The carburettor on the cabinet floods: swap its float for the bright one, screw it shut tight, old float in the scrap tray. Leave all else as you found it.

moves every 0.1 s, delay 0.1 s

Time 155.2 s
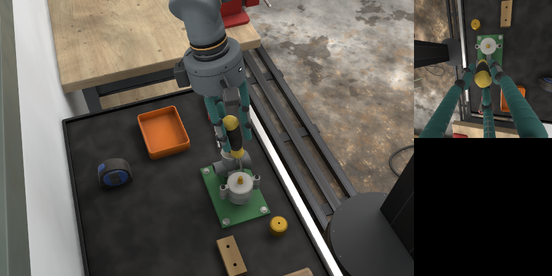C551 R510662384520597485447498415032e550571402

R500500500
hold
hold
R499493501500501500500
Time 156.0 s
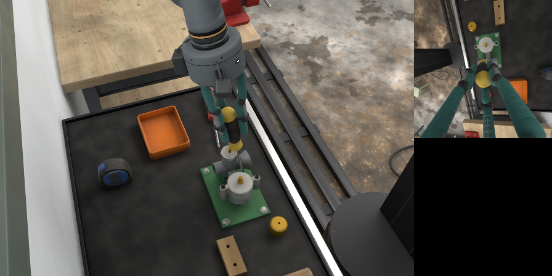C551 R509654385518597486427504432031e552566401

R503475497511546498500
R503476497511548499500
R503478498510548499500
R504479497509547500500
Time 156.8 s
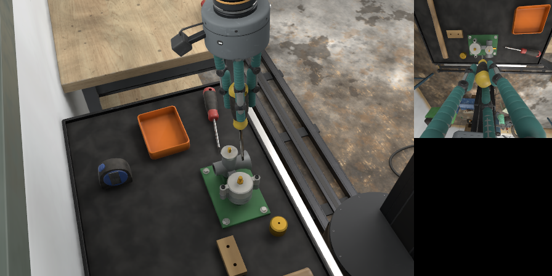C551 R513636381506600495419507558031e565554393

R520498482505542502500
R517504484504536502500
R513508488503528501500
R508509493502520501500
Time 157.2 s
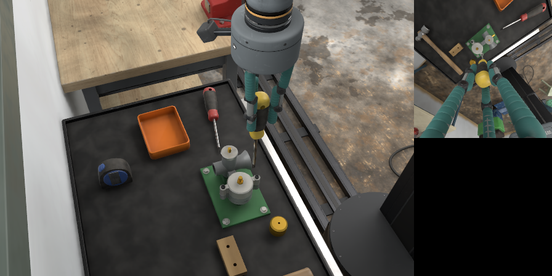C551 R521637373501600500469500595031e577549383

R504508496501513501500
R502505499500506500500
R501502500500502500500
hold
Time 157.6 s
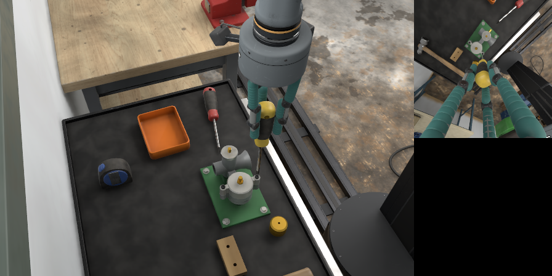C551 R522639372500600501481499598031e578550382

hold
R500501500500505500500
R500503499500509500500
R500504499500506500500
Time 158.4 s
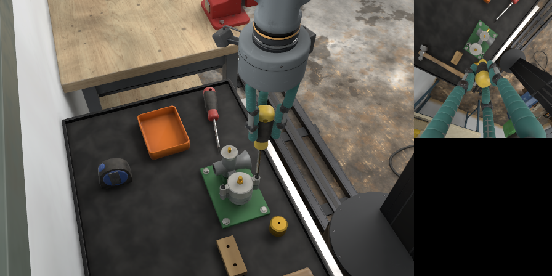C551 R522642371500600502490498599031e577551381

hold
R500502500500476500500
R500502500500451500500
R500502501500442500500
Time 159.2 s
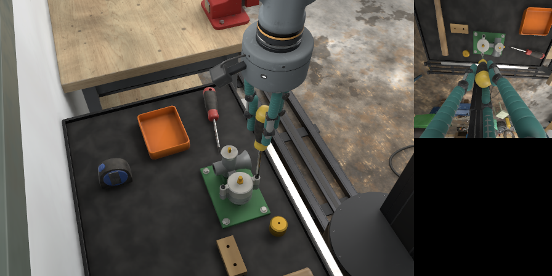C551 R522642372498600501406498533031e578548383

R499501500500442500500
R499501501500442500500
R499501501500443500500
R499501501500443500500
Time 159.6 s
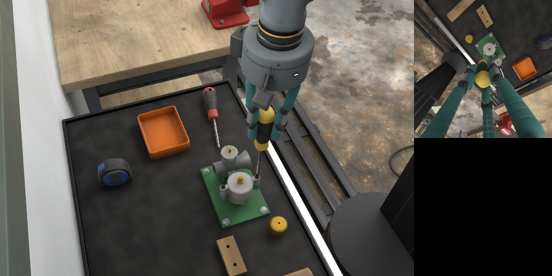C551 R522642372497600499420498440031e577546386

R499501500500441500500
R499501500500442500500
R499501500500442500500
R499501500500443500500
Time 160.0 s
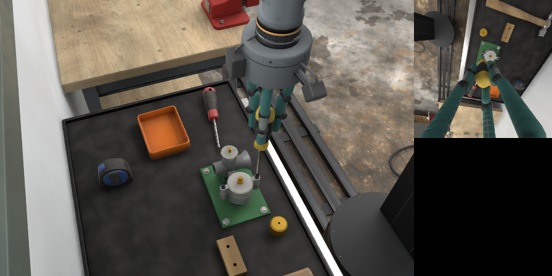C551 R522642372498600498486498401031e576545389

R499501500500442500500
R499502500500442500500
R500502500500443500500
R500502499500443500500
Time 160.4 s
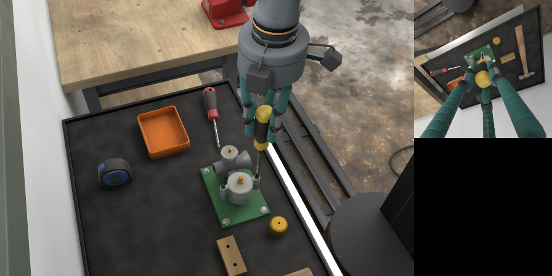C551 R522642372500600497575498433031e573546392

R499502499500442500500
R499502499500442500500
R500502499500442500500
R500502499500442501500
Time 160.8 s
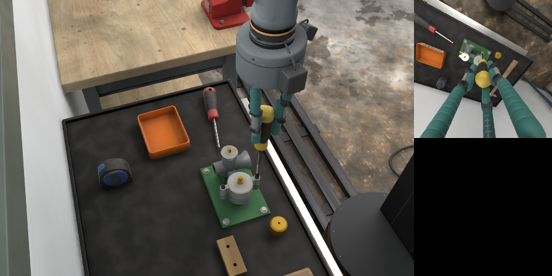C551 R521642372501600499599499515031e571547393

R500502499500442501500
R500502499500442500500
R500502499500446500500
R500502500500466500500
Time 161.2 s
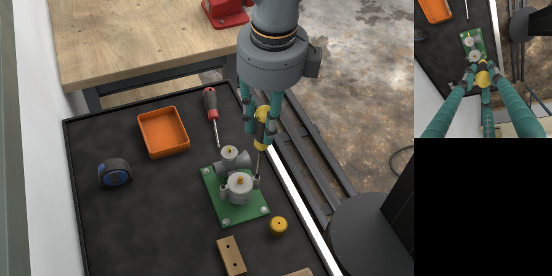C551 R522642371501600500561499579031e571547394

hold
hold
hold
R500498499
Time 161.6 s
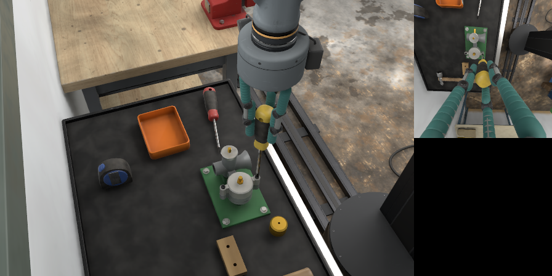C551 R522642371501600500544500590031e571547395

R500494500500504500500
R500494500500525500500
R501497500500547499500
R500499500500557500500e502498494
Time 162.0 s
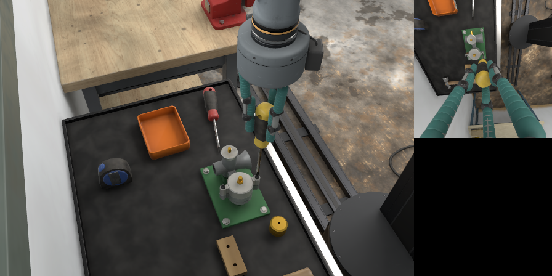C551 R522640371501600500573499568031e572547394

R499500500500558500500
R500500500500558500500
R500499501500558500500
R500499501500558500500
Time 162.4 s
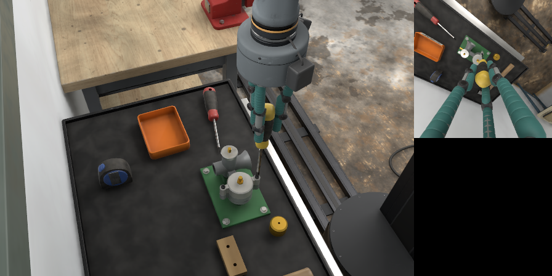C551 R522640372501600498599499487031e573546393

R500500501500558500500
R500500500500558500500
R501500500500558500500
R501500500500559500500
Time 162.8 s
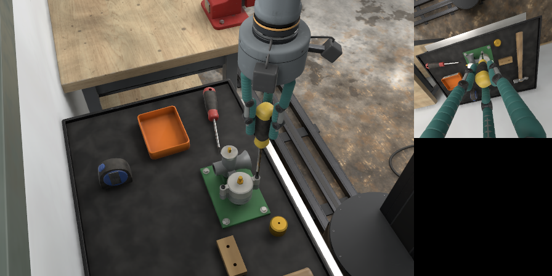C551 R522640372499600498561499421031e574545391

R500500500500558500500
R500499500500558500500
R500499500500558500500
R501500500500559500500
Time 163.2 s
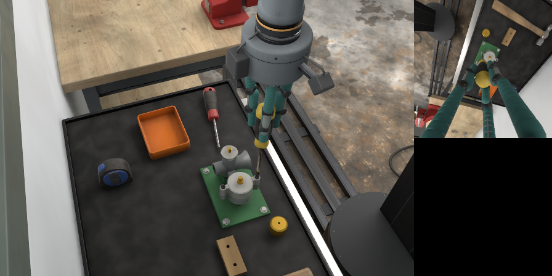C551 R522640372498600498478498402031e576545389

R501500500500559500500
R500500500500558500500
R500500500501558500500
R501500499501558500500
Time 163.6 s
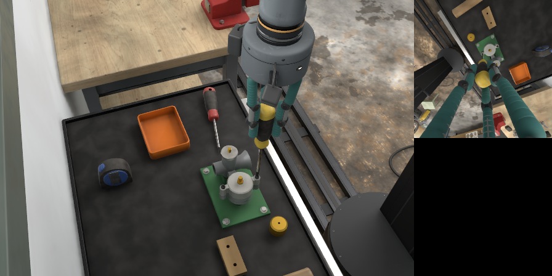C551 R522640372498600500410498456031e577545386

R500499499500559500500
R500499500500559500500
R500501500500555500500
R500505500500534500500
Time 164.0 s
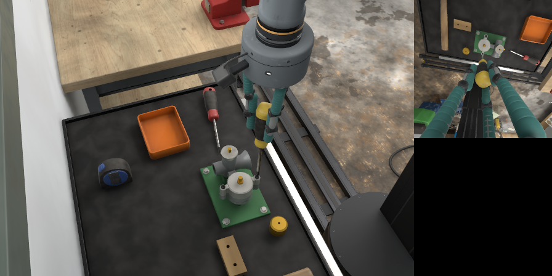C551 R522640372499600501409498541031e578547384

R500507499500508500500
R500505500500477500500
R501502500500453500500
R500501501500443500500
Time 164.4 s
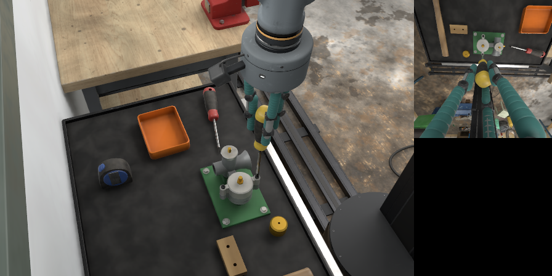C551 R522642372498600501404498527031e577547383

R500501501500440500500
R499501501500441500500
R499501500500442500500
R499502500500441500500
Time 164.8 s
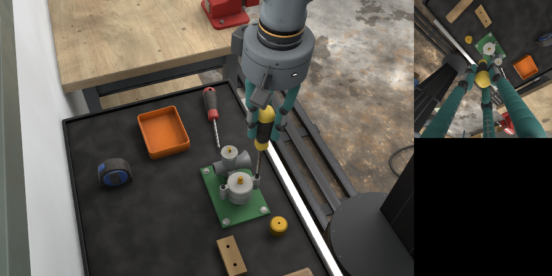C551 R522642372497600500413497452031e577546385

R499502500500441500500
R499502500500441500500
R499502500500441500500
R499502500500441500500
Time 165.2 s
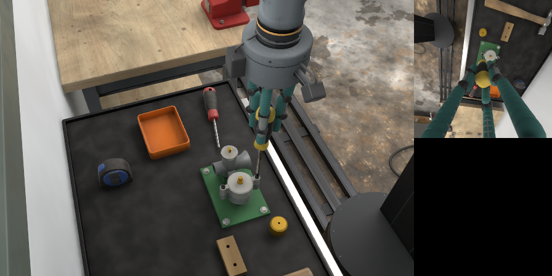C551 R522642372498600498484498401031e576545388

R499502500500442500500
R499502499500442500500
R500502499500442500500e497502501
R500502499500442500500
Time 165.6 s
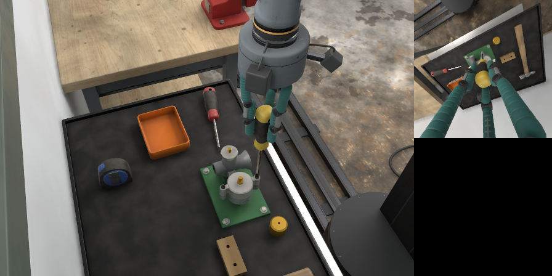C551 R522642372500600498566499425031e574546391

R500502499500442500500
R500502499500442500500
R500502500500441500500
R500502500500442500500
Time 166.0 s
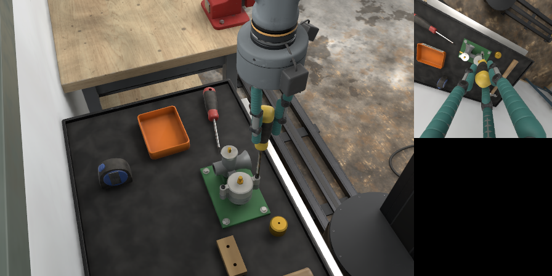C551 R522641372501600499599499515031e572546392

R500502499500442500500
R500502499500441500500
R500502500500446500500
R500502500500467500500
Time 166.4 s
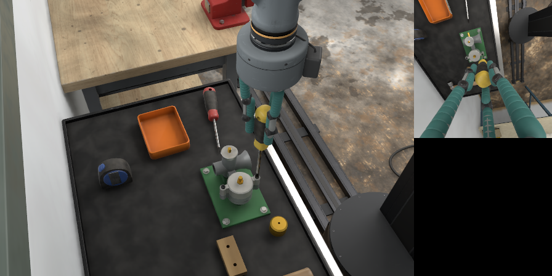C551 R522641371501600500560499580031e571547393

R500502500500488500500
R500502500500498500500
hold
R500501500
R500498500
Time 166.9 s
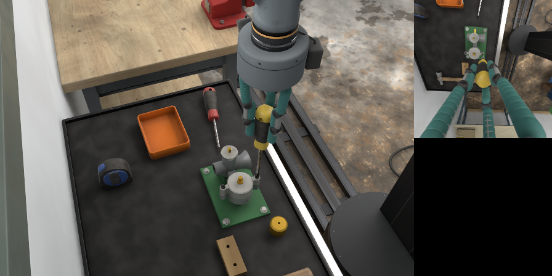C551 R522641371501600500543499590031e571547394

R500494500500505500500
R500494500500525500500
R500497500500547500500
R500499500500557500500
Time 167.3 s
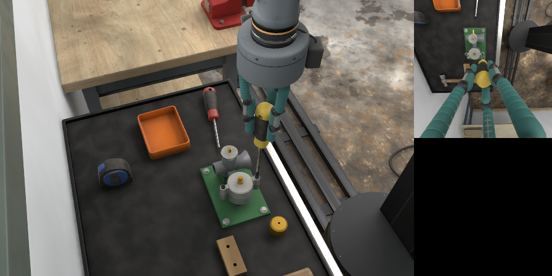C551 R522640371501600500565499576031e572546394

R500500500500558500500
R500500500500558500500
R500500500500559499500
R500500500500558500500
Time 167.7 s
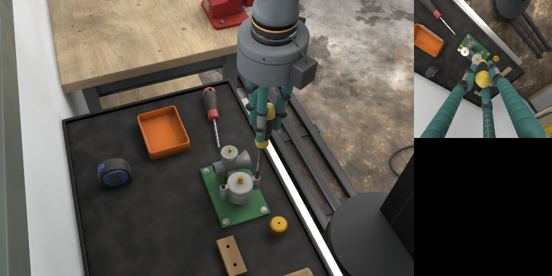C551 R522640372501600499600499497031e573546393

R500500500500558500500
R500499500500558500500
R501499501500558500500
R501500501500559500500
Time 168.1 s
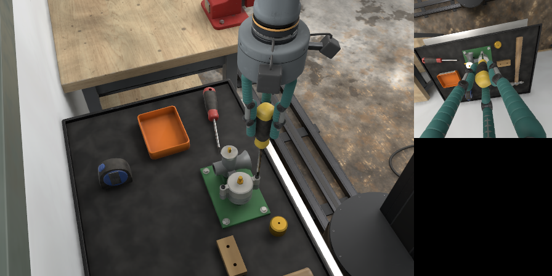C551 R522640372500600498570498429031e574545391

R500500500500558500500
R500500500500558500500
R500500500501558500500
R501499500501558500500
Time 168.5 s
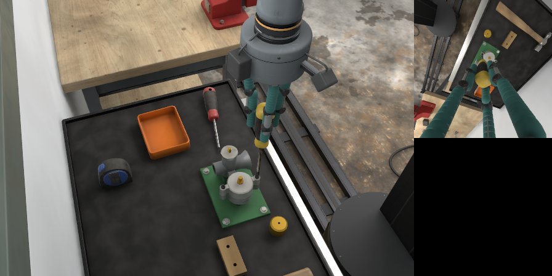C551 R522640372498600498478498403031e576545388

R501499499500559500500
R501500500500559501500
R500500500500558500500
R500500499500558500500
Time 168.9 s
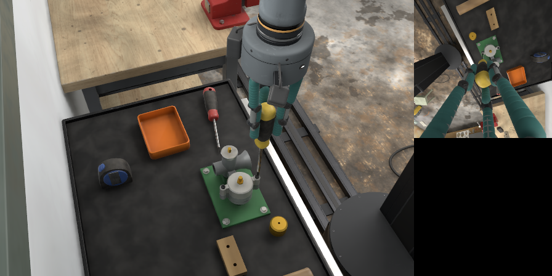C551 R522640372498600500415498447031e577545386

R500500499501558500500
R500500500501559500500
R500500500500554500500
R500504500500534500500
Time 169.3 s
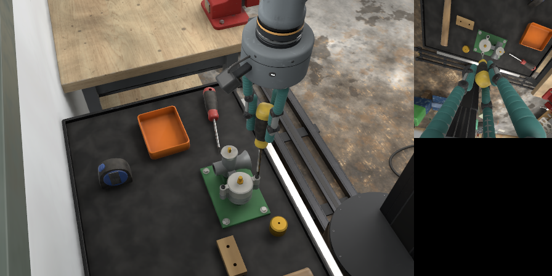C551 R522640372499600501409498541031e578548383

R500507500500508500500
R500505500500477500500
R500502500500454500500
R500502500500443500500e500498502
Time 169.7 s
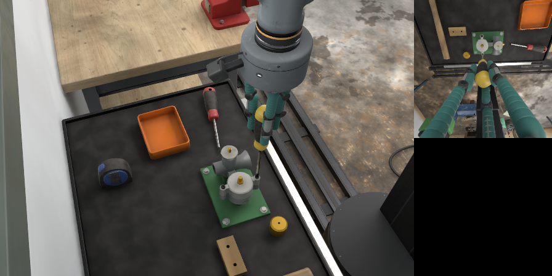C551 R522641372499600501411498545031e577548383

R500502501500441500500
R500502500500441500500
R499502500500440500500
R499502500500441499500
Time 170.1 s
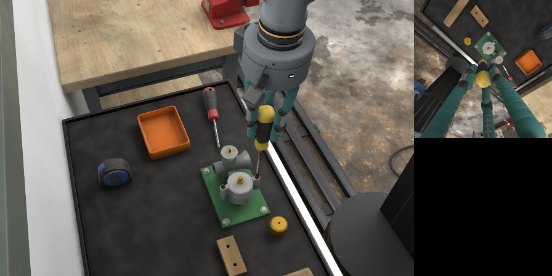C551 R522641372497600500408498461031e578546384

R499502500500441500500
R499502500500441500500
R499502500500441500500
R499502500500440500500
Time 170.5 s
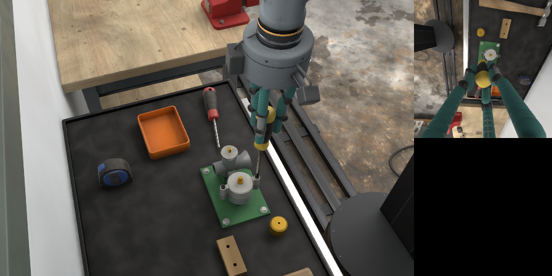C551 R522641372498600499483498401031e576545388

R499502500500441500500
R499502500500441500500
R499502499500441500500
R499502499500442500500
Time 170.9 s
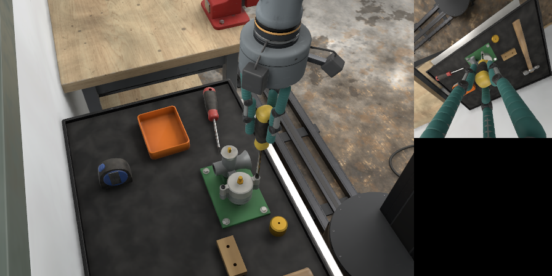C551 R522641372499600498566499425031e574546391

R499502499500441500500
R500502499500440500500
R500502499500441500500
R500502500500442500500
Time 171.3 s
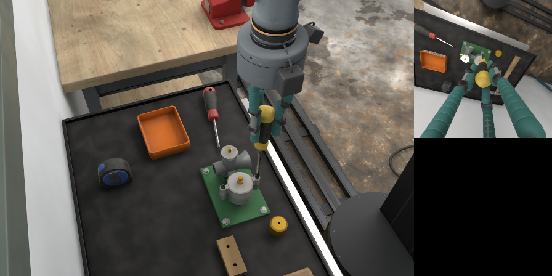C551 R522641371501600499600499503031e572546392

R500502500500441500500
R500502500500441500500
R500502500500444500500
R500502500500465500500
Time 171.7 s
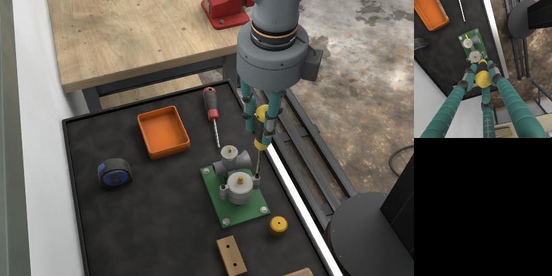C551 R522641371501600500569499572031e571547394

R500502500500487500500
hold
hold
R499498500
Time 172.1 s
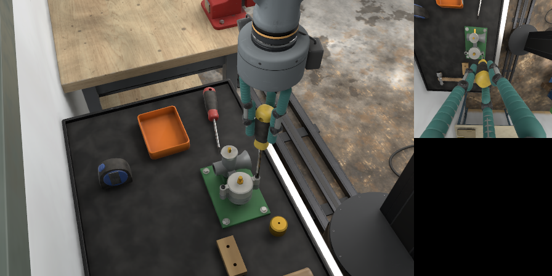C551 R522641371501600501544499590031e571547394

R499494500500504500500
R500494500500525500500
R501497500500547500500
R501500500500557500500
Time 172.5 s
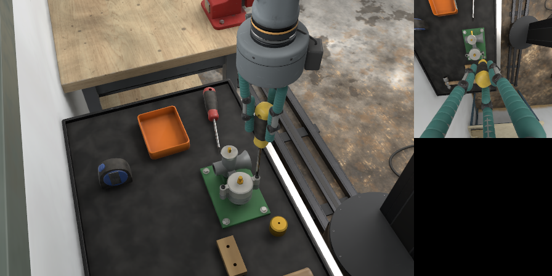C551 R522640371501600500573499568031e572547394

R500500500500558500500
R499500500500558500500
R500500500500559500500
R500500501500559500500
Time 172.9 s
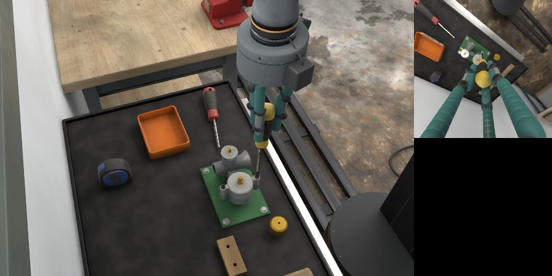C551 R521640371501600499600499497031e572546393

R500499501500558500500
R500499500500557500500e506498493
R501500500500558500500
R501500500500559500500
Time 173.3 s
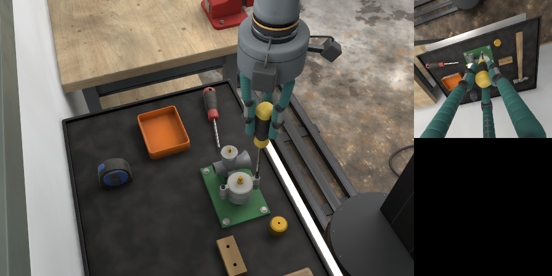C551 R522640372500600498552498415031e575545390

R501500500500558500500
R500500500500558500500
R500500500500559500500
R501500500501559500500
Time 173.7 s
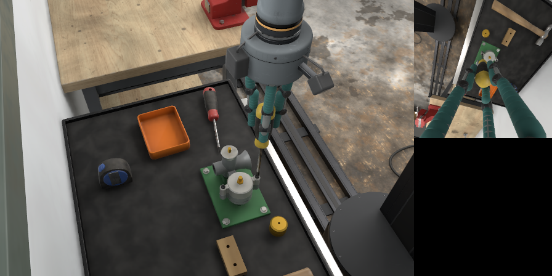C551 R522640372498600498478498403031e576545388

R501500500501559500500
R500499500500558500500
R500499500500558501500
R500500500501558500500
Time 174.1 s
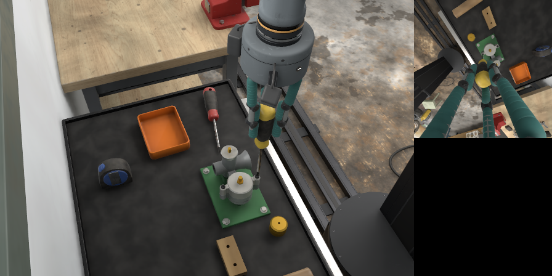C551 R522640372498600500406498467031e578546385

R500500499500558500500
R500500499500559500500
R500500500500554500500
R500504500501534500500
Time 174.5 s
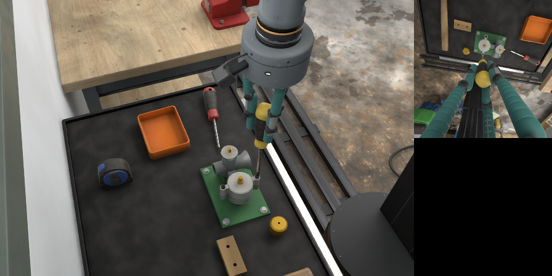C551 R522640371499600501409499542031e578547383

R500507500501507500500
R500505500500477500500
R500503500500453500500
R500502500500443500500
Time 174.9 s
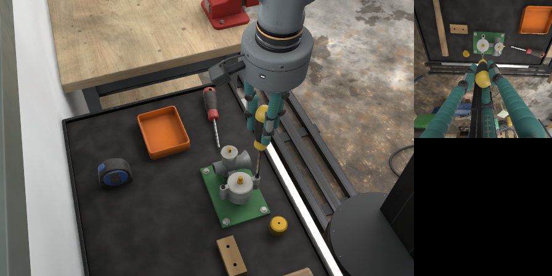C551 R522641371498600502403498526031e578548383

R500502501500441500500
R499502501500442500500
R499502500500441499500
R499502500500441499500
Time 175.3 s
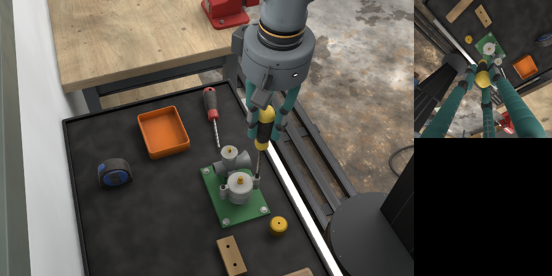C551 R522641372497600500413498451031e578546385

R499502500500441500500
R499502500500441500500
R499502500500441500500
R499502500500441500500
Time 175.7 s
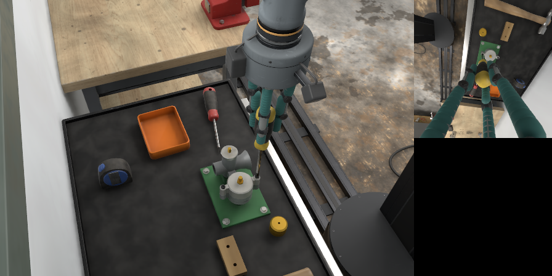C551 R522641372498600499483499401031e576545388

R499502500500441500500
R499502500500441500500
R499502499500441500500
R499502499500441500500
